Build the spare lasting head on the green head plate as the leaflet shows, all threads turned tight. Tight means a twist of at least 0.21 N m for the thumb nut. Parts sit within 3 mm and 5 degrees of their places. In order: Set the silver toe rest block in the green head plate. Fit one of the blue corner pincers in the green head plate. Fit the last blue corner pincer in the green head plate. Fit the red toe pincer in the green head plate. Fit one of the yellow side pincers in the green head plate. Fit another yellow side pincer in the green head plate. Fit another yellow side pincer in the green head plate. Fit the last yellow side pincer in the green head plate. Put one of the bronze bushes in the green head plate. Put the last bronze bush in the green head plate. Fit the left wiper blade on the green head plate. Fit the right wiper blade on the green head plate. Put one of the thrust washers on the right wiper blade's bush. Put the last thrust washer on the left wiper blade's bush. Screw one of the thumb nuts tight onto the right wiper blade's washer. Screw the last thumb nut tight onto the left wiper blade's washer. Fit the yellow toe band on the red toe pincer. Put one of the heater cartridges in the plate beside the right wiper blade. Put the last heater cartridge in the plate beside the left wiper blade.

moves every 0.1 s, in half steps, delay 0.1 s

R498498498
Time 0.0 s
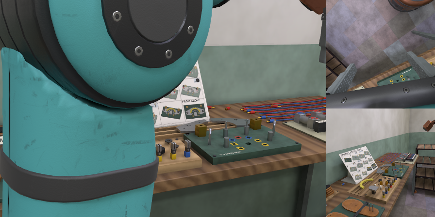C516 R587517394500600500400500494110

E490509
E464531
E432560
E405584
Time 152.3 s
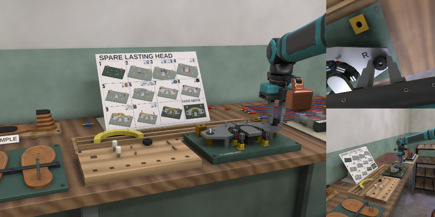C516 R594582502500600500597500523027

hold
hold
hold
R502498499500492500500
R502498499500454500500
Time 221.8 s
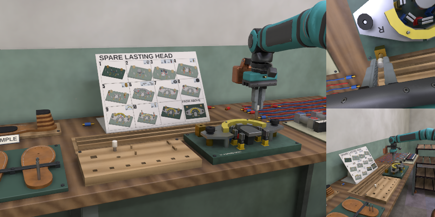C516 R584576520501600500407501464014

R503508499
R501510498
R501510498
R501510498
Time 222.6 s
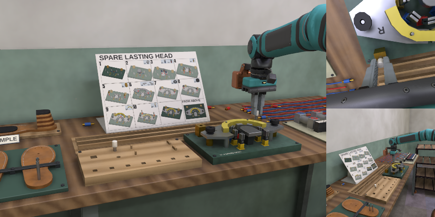C516 R584581520501600500407501464014

R503508499
R503510499
R503510499
R501510498
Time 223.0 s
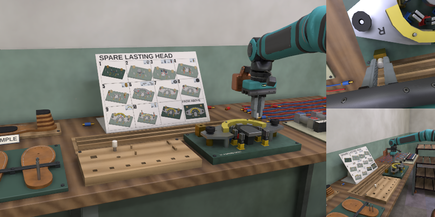C516 R584583520501600500407501464014

hold
hold
hold
R501500498500500500511
hold
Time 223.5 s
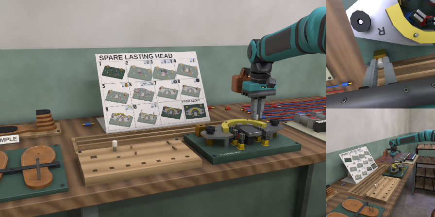C516 R584584520501600500407501464017

hold
hold
R501486496
R501472496
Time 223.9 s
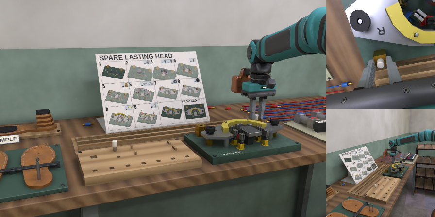C516 R584584520501600499407501464025

R488454491
R464440482
R432444465
R401466451
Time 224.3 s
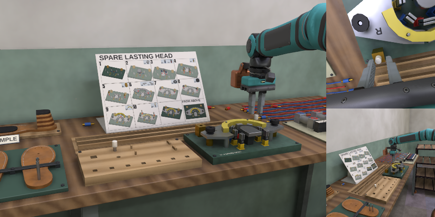C516 R578575517501600500407501464025

R383488442
R374498439
R374498438499500502505
R374500439
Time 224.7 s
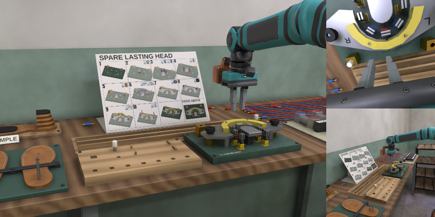C516 R555574507501600499407501464030

R374498439
R374500437
R374498439
R374498438
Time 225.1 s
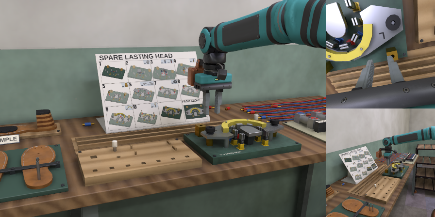C516 R532574496501600499407501464030

R372498438
R373498436
R374498438501500503500
R374498438
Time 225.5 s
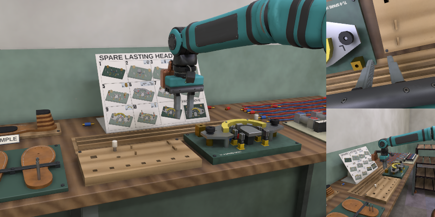C516 R508574485501600500407501464030

R374498439
R374498438
R377498440
R383498442
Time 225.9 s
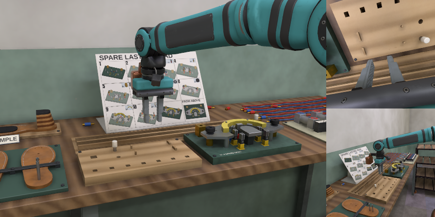C516 R484574474501600500407501464030

R397502450
R415504459
R442510471
R469518481
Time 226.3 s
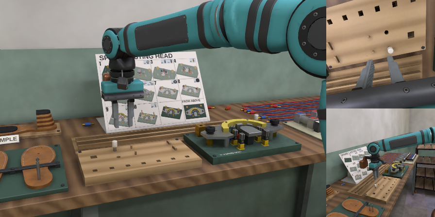C516 R467576466501600500407501464030

R488518491
R498510495
hold
hold
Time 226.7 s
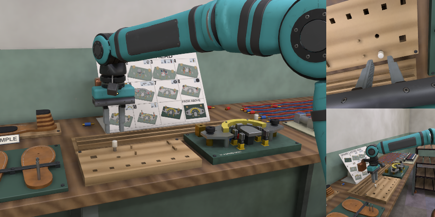C516 R466579465500600500407500464030

hold
R501510498
R501522498
R501536498
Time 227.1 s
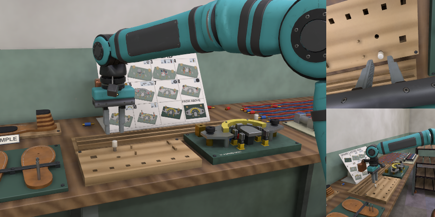C516 R466581465500600500407500464030

R501540496
R503536497
R501526496
R501514498
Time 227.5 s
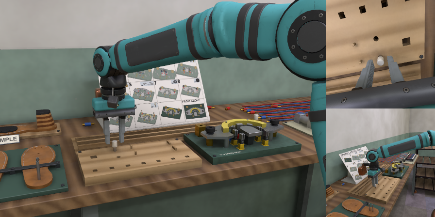C516 R466588465500600500407500464030

R501504498500500500470
hold
hold
hold
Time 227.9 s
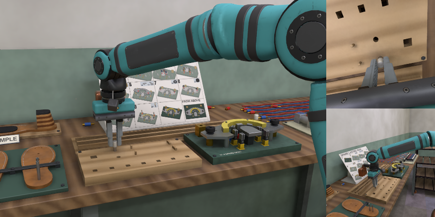C516 R466589465500600500407500464014

R501494498
R501484498
R501468496
R501448496
R505428498
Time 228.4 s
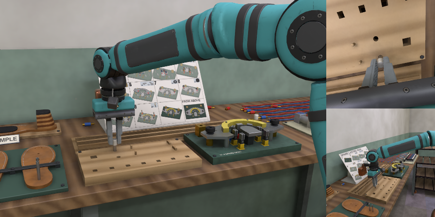C516 R466584465500600500407500464014

R519408507
R538402519
R574426537
R604462553
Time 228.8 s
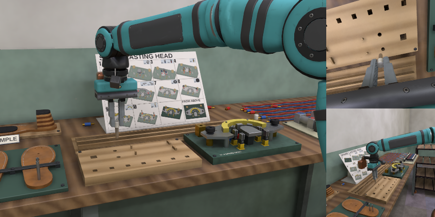C516 R472568468500600500407500464014

R624488563
R627496566
R627498566
R627498566
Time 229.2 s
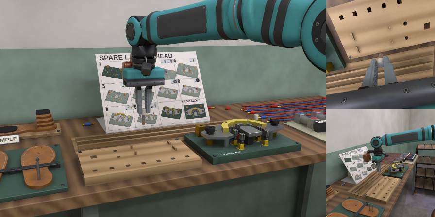C516 R492567479500600499407499464014

R629498565
R627498564
R622498562
R613498558
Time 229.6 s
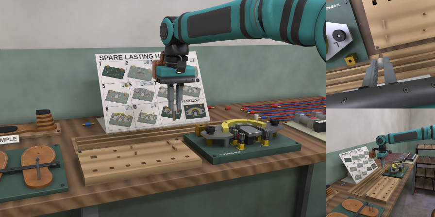C516 R518567493500600499407499464014

R593510547
R570522535
R540530519
R519528507
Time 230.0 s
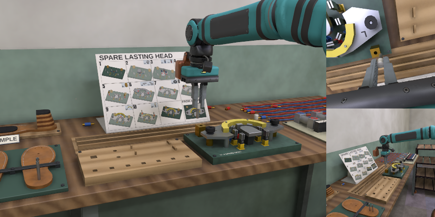C516 R532571500500600499407500464014

R504516500
hold
R501498498
hold
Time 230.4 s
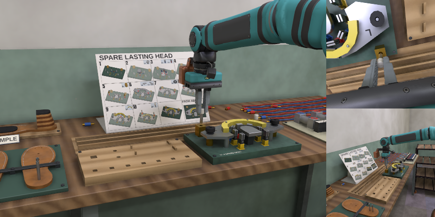C516 R532573500500600500407500464014

hold
R501498498
R501502498499500502500
R501508498
R503510497
R503510497
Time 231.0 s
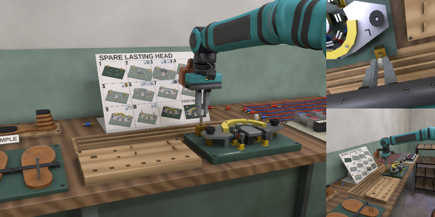C516 R532575500499600499407499464014

R503508497
R501510498
R501510498
R501510498
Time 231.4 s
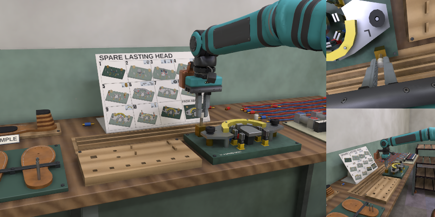C516 R532578500500600499407499464014

R501508498
R501510498
R501510498
R501510496
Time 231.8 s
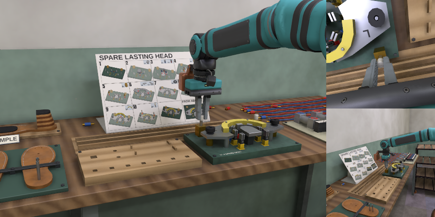C516 R532580501500600499407499464014

R501510496
R501510496
R503510499
R503508499
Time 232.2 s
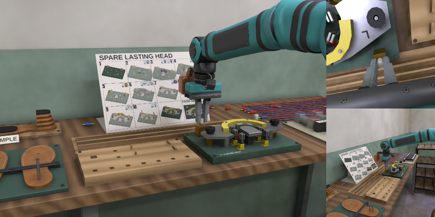C516 R532582500499600499407499464014

R503508499
R501506498
hold
hold
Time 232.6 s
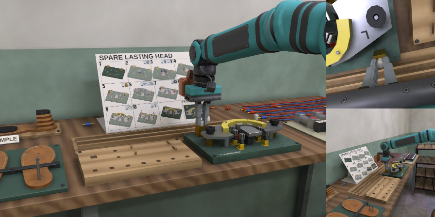C516 R532584500500600499407499464014

hold
R501498498500500500511
hold
hold
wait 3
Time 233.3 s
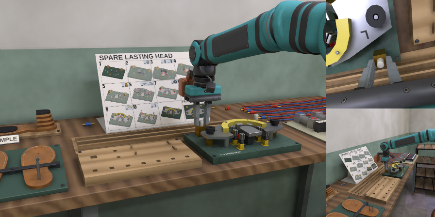C516 R532584501500600499407499464025

R501488496
R501470496
R509442493
R521416484
R546408464
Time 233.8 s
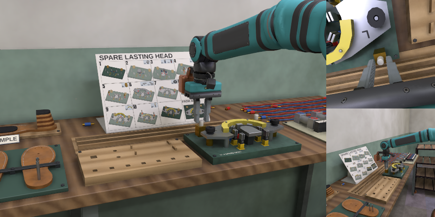C516 R534576500500600499407499464025

R576418441
R600432423500500500540
R612442415500500500540
R612446415500500500540
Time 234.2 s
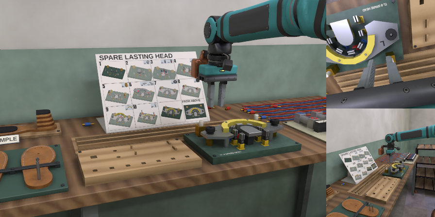C516 R550562487499600499407499464052

R607448417501500498540
R597454426501500498540
R583460435
R564470452
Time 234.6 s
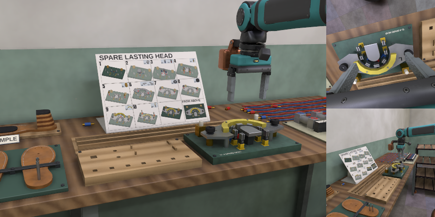C516 R568554474499600500407499464110

R543478465
R526486478
hold
R506496496
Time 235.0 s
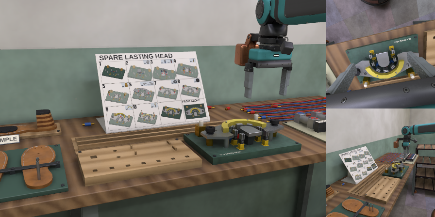C516 R574551469500600500407500464110

hold
hold
hold
hold
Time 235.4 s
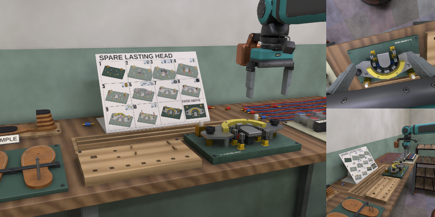C516 R574551469500600500407500464110

hold
hold
hold
hold
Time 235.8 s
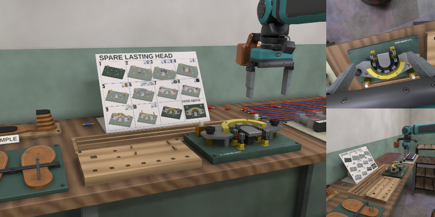C516 R574551469500600500407500464110

hold
hold
hold
hold
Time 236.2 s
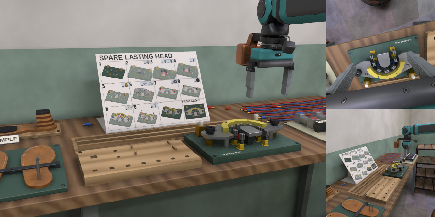C516 R574551469500600500407500464110

done
